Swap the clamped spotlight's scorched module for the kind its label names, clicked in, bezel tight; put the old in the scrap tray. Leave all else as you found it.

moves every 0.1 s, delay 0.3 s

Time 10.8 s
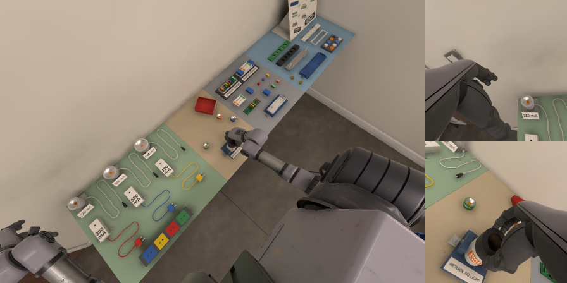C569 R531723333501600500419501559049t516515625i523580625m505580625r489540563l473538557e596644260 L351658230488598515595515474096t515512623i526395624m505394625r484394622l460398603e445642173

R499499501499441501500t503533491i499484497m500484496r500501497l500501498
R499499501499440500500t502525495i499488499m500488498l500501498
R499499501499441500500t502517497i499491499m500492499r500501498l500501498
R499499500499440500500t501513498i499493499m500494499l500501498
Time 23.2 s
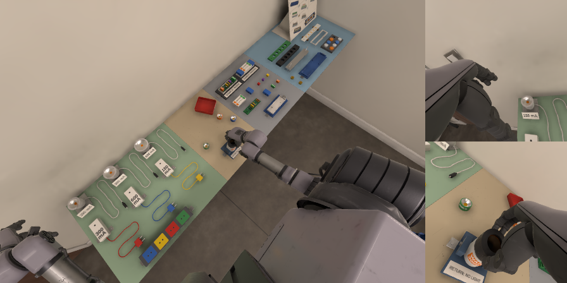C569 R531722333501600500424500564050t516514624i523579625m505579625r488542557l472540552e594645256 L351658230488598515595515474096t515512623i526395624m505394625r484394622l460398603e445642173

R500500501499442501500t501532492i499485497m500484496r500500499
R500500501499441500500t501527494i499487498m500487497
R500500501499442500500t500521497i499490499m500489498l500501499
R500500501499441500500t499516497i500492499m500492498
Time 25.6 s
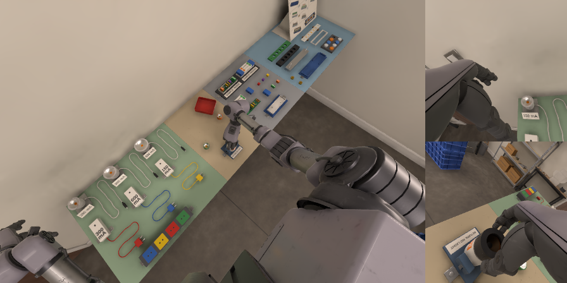C569 R531722334501600500457501410062t515508624i524585626m505585626r489540565l473538559e568643292 L351658230488598515595515474096t515512623i526395624m505394625r484394622l460398603e445642173

R500500499501559502500
R500500499501560502500
R500500499501558501500
R499499499501554501500
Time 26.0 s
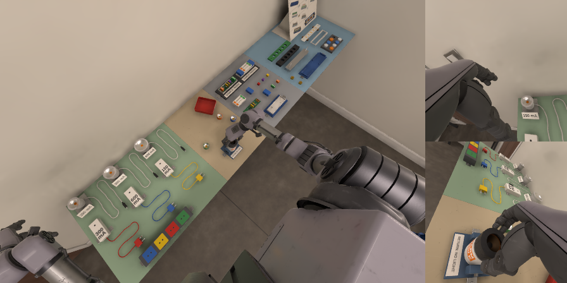C569 R531722334502600499404501472062t515508624i524585626m505585626r489540565l473538559e591641284 L351658230488598515595515474096t515512623i526395624m505394625r484394622l460398603e444642173

R499499500501551501500
R500500500502551500500
R499500500502552500500
R499500499501553500500
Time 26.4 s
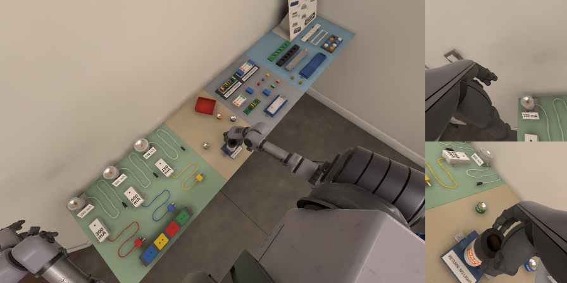C569 R531722333500600499413501549062t515508624i524585626m505585626r489540565l473538559e599642266 L351658230488598515595515474096t515512623i526395624m505394625r484394622l460398603e445642173

R499500499501554499500
R499500500501556499500
R499500500501558499500
R500500501501559499500
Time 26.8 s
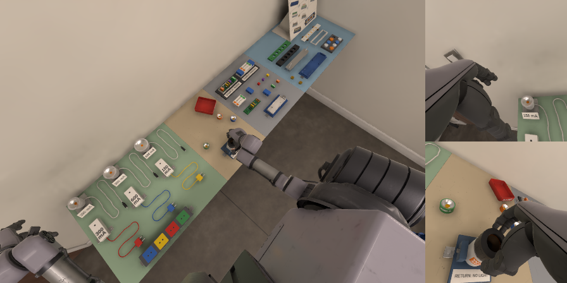C569 R531722333499600498468501595062t515508624i524585626m505585626r489540565l473538559e589647251 L351658230488598515595515474096t515512623i526395624m505394625r484394622l460398603e445642173

R499499501501560499500
R499499500500558499500
R500499500500559498500
R500500500499560498500
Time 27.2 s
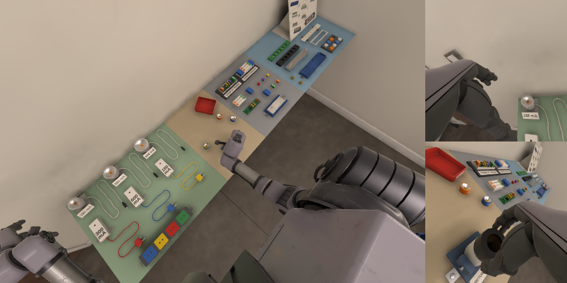C569 R531722333499600499539501592062t515508624i524585626m505585626r489540565l473538559e571651249 L351658230488598515595515474096t515512623i526395624m505394625r484394622l460398603e445642173

R499499500499559499500t500502500i500499500m500498500
R500499500499548499500t500505500i500495500m500495500
R501499500499535499500t500505500m500495500
R501499499499519499500t500505500i500495500m500495500
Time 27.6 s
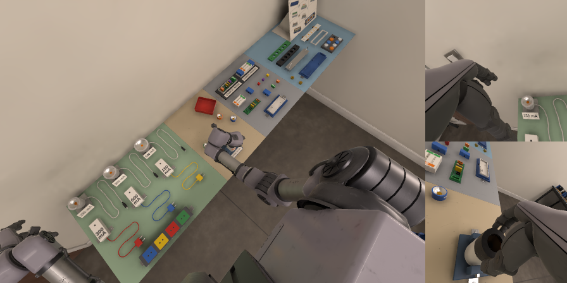C569 R531722333499600500594501534062t515508624i524585626m505585626r489540565l473538559e554651261 L351658230488598515595516474096t515512623i526395624m505394625r484394622l460398603e445642173

R500499500499505499500t500504500i500495500m500495500
R500500500499489499500t501510499m500495498
R500500500500476500500t502532493i499486498m500486496r500500498l500500498
R500500500500460500500t505549482i498475494m500477492r500500497
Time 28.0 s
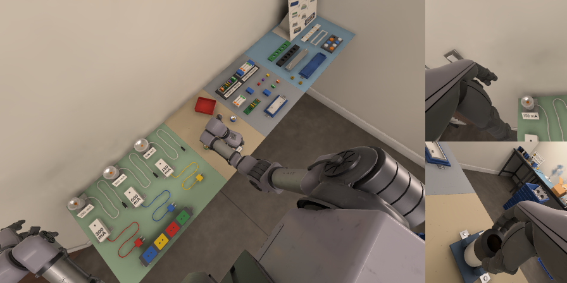C569 R531722333500600500598501482053t515512624i524581626m505580626r489540565l473538559e547649272 L351658230488598515595515474096t515512623i526395624m505394625r484394622l460398603e445642173

R500500500500448500500t506552479i498473493m500475491l500500497
R500500500500442500500t506549481i498473493m500474491r500500497
R501500500501440500500t505543485i498476495m500477493r500500497l500500498
R501500500501440501500t504535490i498481496m500481495l500500498
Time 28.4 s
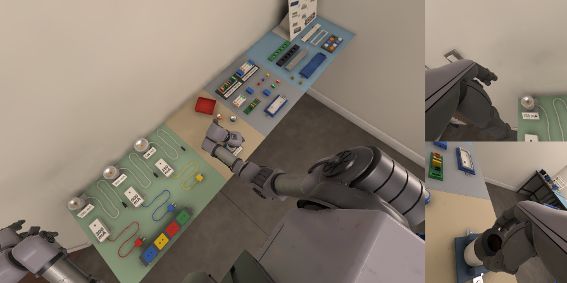C569 R531722333500600500599500512049t514515624i523579625m505579625r489540564l473538558e550650266 L351658230488598515595515474096t515512623i526395624m505394625r484394622l460398603e445642173

R501500500500440501500t504528494i499485498m500486497r500501497l500500498
R500500500500441500500t503519497i499489499m500490498l500501498
R500500500501441500500t502514498i499492499m500492499r500501497l500501498
R500500500501444501500t502511499i499494499m500494499l500501498
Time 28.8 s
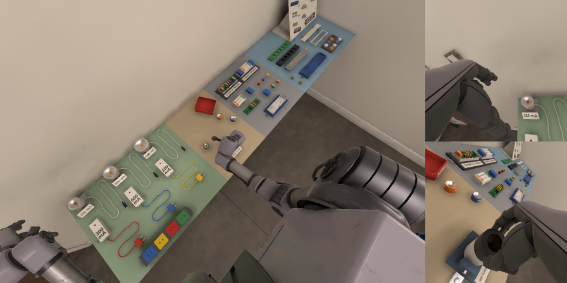C569 R531722333500600499549501587049t514515624i523579625m505579625r489541560l473538555e565652251 L351658230488598515595515474096t515512623i526395624m505394625r484394622l460398603e445642173

R500500500500445501500t501510499m500495499r500501498l500501498
R500500500499446501500t501515498i499492499m500493498
R500500500499449501500t502525495i499487498m500488497r500501500l500501500
R500500500499448501500t503537490i498481497m500482495r500500501
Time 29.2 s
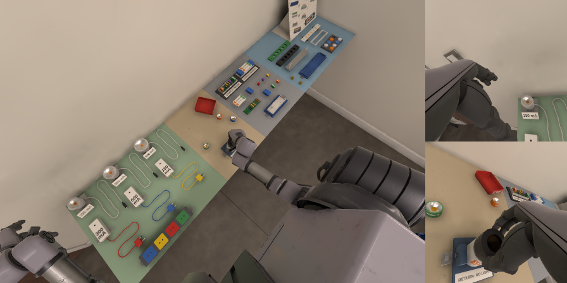C569 R531721333501600500469500595050t515514624i523579625m505579625r488542557l473539552e583649248 L351658230488598515595515474096t515512623i526395624m505394625r484394622l460398603e444642173

R500500500499448501500t503540488i498480496m500481494
R500500500499447501500t503537489m500482495l500500499
R500500500499444501500t503535491i499482497m500483496r500500499
R500500500499441500500t502531493i499484498m500485497
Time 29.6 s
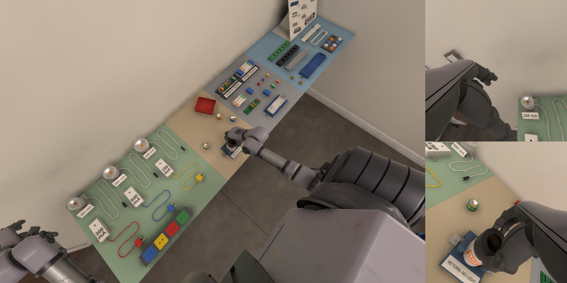C569 R531722333501600500414501551049t516515624i523579625m505578625r488543557l472540552e596644260 L351658230488598515595515474096t515512623i526395624m505394625r484394622l460398603e445642173

R500500500499441500500t502525495i499487498m500488497r500501499l500501500
R500500500498440500500t501519497i499490499m500491498
R500500500498440500500t500514498i499492499m500493498
R500500500499440499500t500512499i500493500m500494499
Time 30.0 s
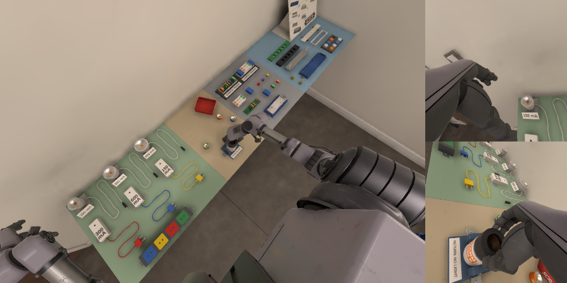C569 R531721333501600502403501475049t515515624i523579625m505578625r488543556l472540551e597640279 L351658230488598515595515474096t515512623i526395624m505394625r484394622l460398603e445642173

R500500500499441499500t500515498i499491499m500492499
R500499500499443499500t501523496i499487499m500488498
R500499500499456498500t503534492i499482497m500483496r500499501
R500499499499468498500m500483495
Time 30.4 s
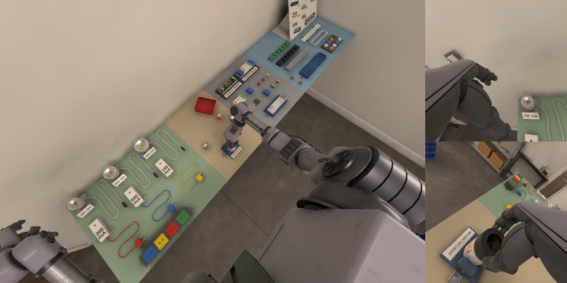C569 R531721333499600501455501411050t515514624i523580626m505579625r488543556l472541551e577642290 L352658230488598515595515474096t515512623i526395624m505394625r484394622l460398603e445642173

R500497500500483498500t503532492m500484495
R500496500500494499500t503530493i499484497m500485496r500500499
R500497500t503527494i499486498m500487497
Rt502525495i499487498m500488497
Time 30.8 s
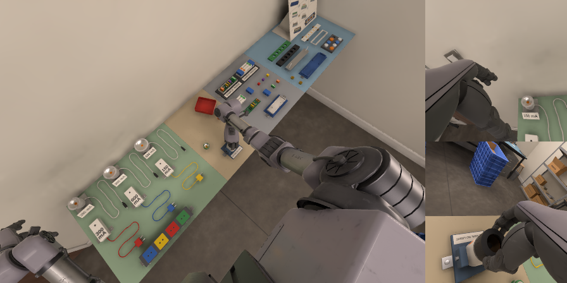C569 R531721333499600500507500400049t515515624i523579626m505578626r488543556l472541551e558643292 L351658230488598515595516474096t515512623i526395624m505394625r484394622l460398603e445642173

Rt502522496i499489498m500489497
Rt502520497m500490498
R500497500500502500500t502519497i499490499m500491498
R500490500500507500500
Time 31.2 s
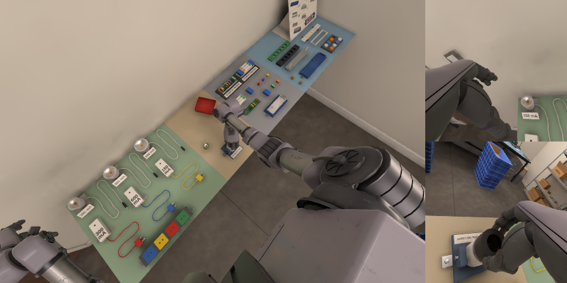C569 R531720333500600500512500401049t515514625i523579626m505578625r488542556l472541551e557643292 L351658230488598515595515474096t515512623i526395624m505394625r484394622l460398603e445642173

R500481500500513500500t502522496i499489499m500490498
R498473497500520500500t502524495i499488498m500489497
R493468492500527500500t502525495i499487498m500488497
R487468485500533500500t502526495i499486498m500487497
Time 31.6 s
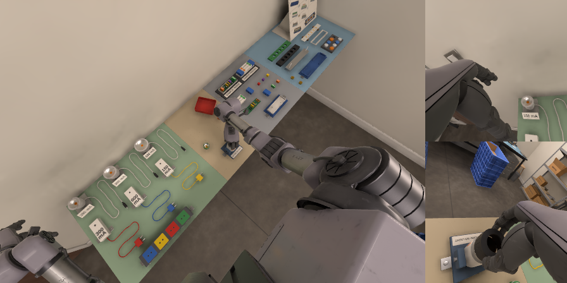C569 R531718333500600500506500400050t515514625i523579626m505578626r488542555l472541551e559643292 L351658230488598515595515474096t515512623i526395624m505394625r484394622l460398603e445642173

R481467479500538501500
R478467475499540501500
R478468475499540501500
R478473477499540501500
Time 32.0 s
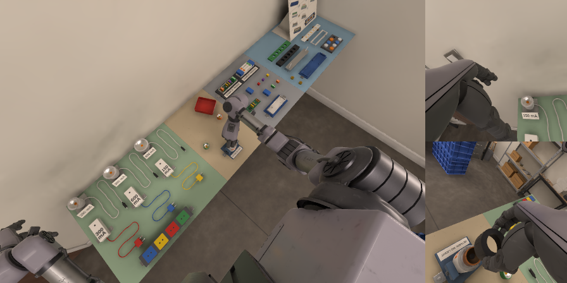C569 R527705329501600501466501406049t515514624i523579626m505578626r488542555l472541551e574643290 L351658230488598515595515474096t515512623i526395624m505394625r484394622l460398603e444642173

R479479478499540502500
R481486479500540502500
R482491480500539501500t503525495i499487498m500488497
R484495482500535501500
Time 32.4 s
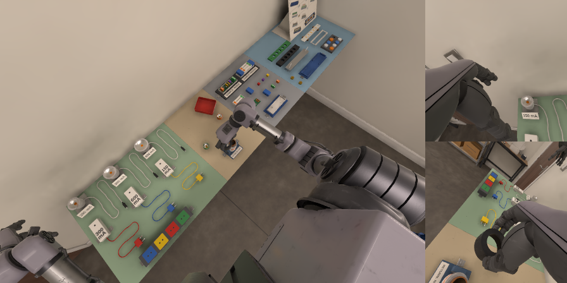C569 R519694321501600501425501433049t515514624i523579626m505578626r488542555l472541551e592641283 L351658230488598515595515474096t515512623i526395624m505394625r484394622l460398603e444642173

R486496486500530501500
R490497490500523500500
R494498493500515500500
R497499497501507500500
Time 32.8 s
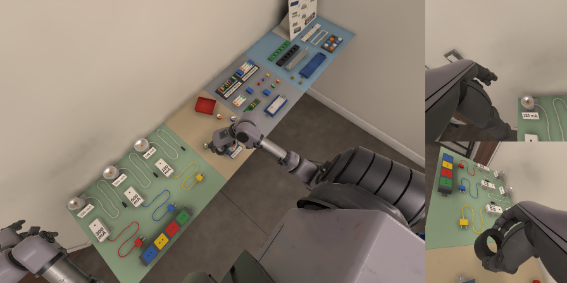C569 R512689313500600500402500481049t515514624i523579626m505578626r488542555l472541551e595644266 L351658230488598515595515474096t515512623i526395624m505394625r484394622l460398603e445642173

hold
hold
R500500500500500500500
R500502500 L500502500
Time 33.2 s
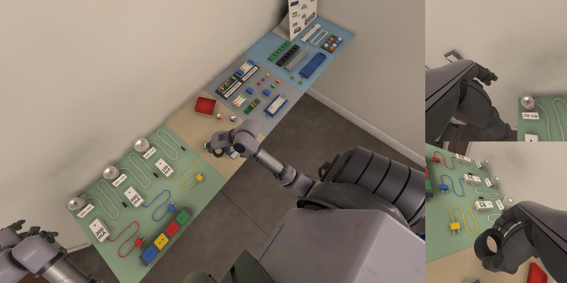C569 R509688310500600500400500505049t515514624i523579626m505578626r488542555l472541551e589647254 L351658230488598515595515474096t515512623i526395624m505394625r484394622l460398603e445642173

R500506500e500506500 L500506500e500506500
R500512500e500513501 L500512500e500512500
R500517500e500519501 L500517500e500519500
R500521500e500521500 L500521500e500521500
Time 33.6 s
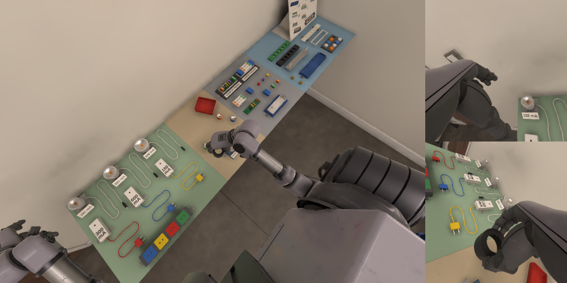C569 R509688310500600500400500505049t515514624i523579626m505578626r488542555l472541551e589647253 L351658230488598515595515474096t515512623i526395624m505394625r484394622l460398603e445642173

R500526500e499522499 L500526500e501523500
R500527500e499522499 L500527500e502523499
R500525500e500522499 L500525500e501523500
R500521500e500522500 L500521500e500522500
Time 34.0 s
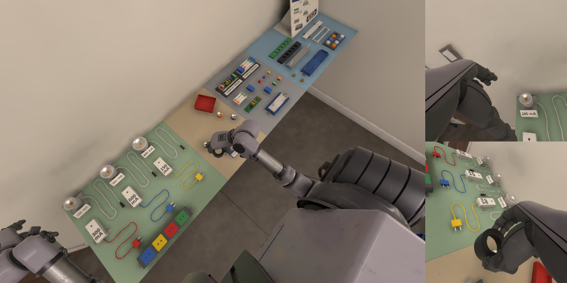C569 R507689311500600500400500504049t515514624i523579626m505578626r488542555l472541551e588647256 L350659230488598515596515475096t515512623i526395624m505394625r484394622l460398603e444641174

R500521500e500522500 L500522500e500522500
R500522500e500522500 L500522500e500522500
R500521500e500521501 L500521500e500521500
R500521500e500522500 L500521500e500522500
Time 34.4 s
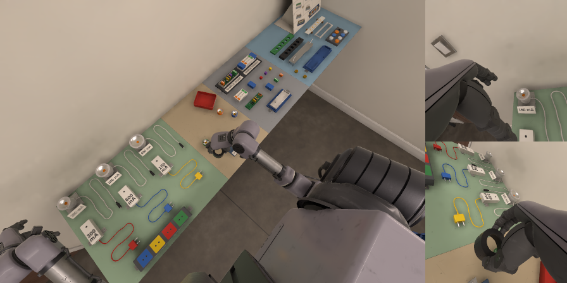C569 R512695314500600500400500504049t515514624i523579626m505578626r488542555l472541551e593651258 L355665232488598515596515475096t515512623i526395624m505394625r484394622l460398603e450646177

R500522500e500522500 L500522500e500522500
R500521500e500522500 L500521500e500521500
R500521500e500522500 L500521500e500522500
R500520500e500522501 L500520500e500521500
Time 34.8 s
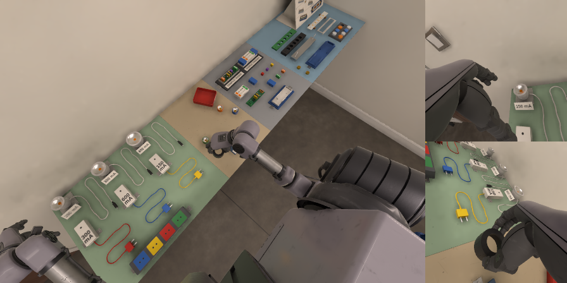C569 R506691310500600500400500504049t515514624i523579626m505578626r488542555l472541551e587648254 L349660230488598515595515474096t515512623i526395624m505394625r484394622l460398603e443642174

R500522500e500522500 L500522500e500522500
R500523500e500522500 L500523500e500522500
R500522500e500522500 L500523500e500522500
R500521500e500522501 L500522500e500522500
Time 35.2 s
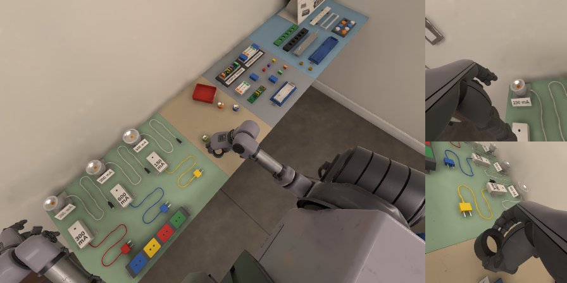C569 R505693313500600500400500504049t515514624i523579626m505578626r488542555l472541551e586649258 L349662231488598515596515475096t515512623i526395624m505394625r484394622l460398603e443644176

R500521500e500522501 L500521500e500522500
R500520500e500522501 L500519500e499522500
R500516500e501522502 L500515500e498521500
R500509500e501514502 L499509500e498514500
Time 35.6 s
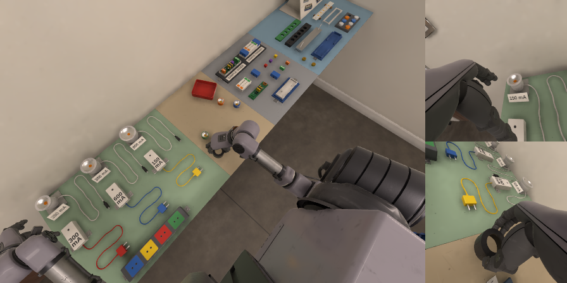C569 R506692312500600500400500504049t515514624i523579626m505578626r488542555l472541551e587648256 L350661231488598515596515475096t515512623i526395624m505394625r484394622l460398603e444642175

hold
hold
hold
hold
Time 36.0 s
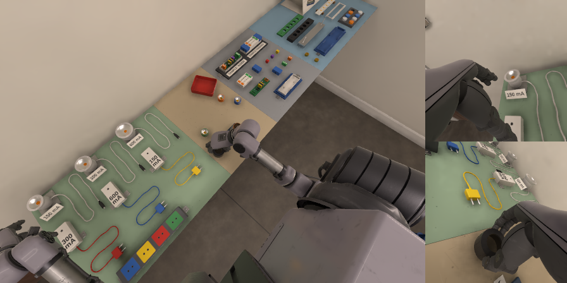C569 R505690311500600500400500504049t515514624i523579626m505578626r488542555l472541551e586649256 L349660229488598515596515475096t515512623i526395624m505394625r484394622l460398603e443644174

hold
R500502500
R500503500
R500504500
R500504500t501525495
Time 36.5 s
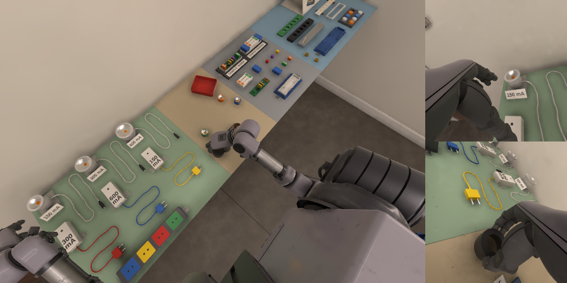C569 R505691311500600500400500504049t515514624i523579626m505578626r488542555l472541551e586649256 L349660229488598515596515475096t515512623i526395624m505394625r484394622l460398603e443644174

R500504500
R500503500
hold
hold
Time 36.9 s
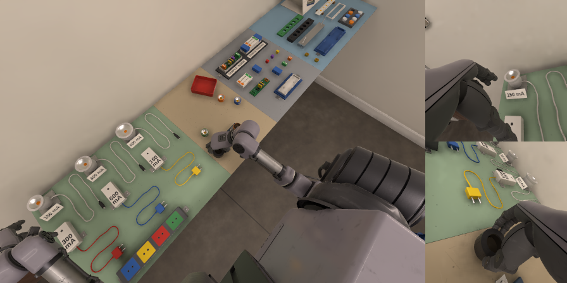C569 R505692311500600500400500504049t515514624i523579626m505578626r488542555l472541551e586649256 L349660229488598515596515475096t515512623i526395624m505394625r484394622l460398603e443644174

Rt501513499i500494500m500494499
R500500500t501500500i500500501m500499500
Rt500499500i500501500m500501500
hold
Rt499500500i500501500m500501500
R501499500i500501500m500501500
R501492500t500495500i500505500m500505500r500500501
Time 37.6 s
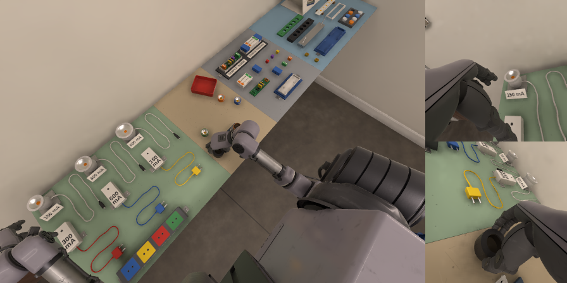C569 R505692311500600500400500504053t514512625i523580626m505579626r488542555l472541551e586649256 L349660229488598515596515475096t515512623i526395624m505394625r484394622l460398603e443644174

R501483500500501500500t501493500i501507500m500508500r500498505l500498504
R504473503498508503500t501495500i501505500m500506500r500499505l500499504
R508467506496517507500r500499505l500499504
R514463509495525511500r500499505l500499504
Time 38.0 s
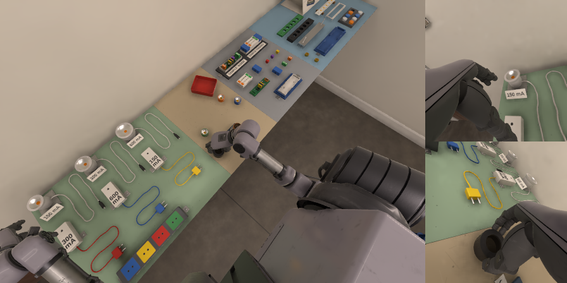C569 R506691311500600500400500504056t514511625i524582626m505582626r488543556l472541551e587649256 L349660229488598515596515475096t515512623i526395624m505394625r484394622l460398603e443644174

R517462509494531514500r500499505l500499504
R518464509493535515500l500499503
R517469509492536516500 L500500500
R517477510492536517500 L500500500
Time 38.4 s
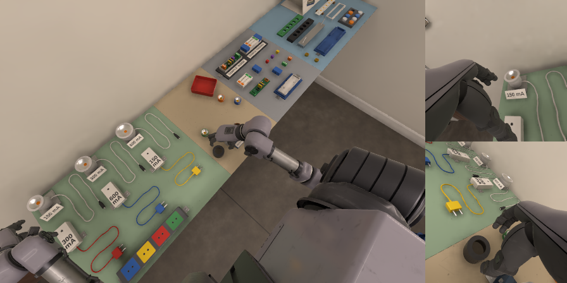C569 R508678313491600497404492525067t515506625i524587626m505588626r489541562l473539556e599644261 L349660229488598515596515475096t515512623i526395624m505394625r484394622l460398603e443644174

R518486510493536516500
R518495509493536515500
R518500508493537516500
R518503508493537516500
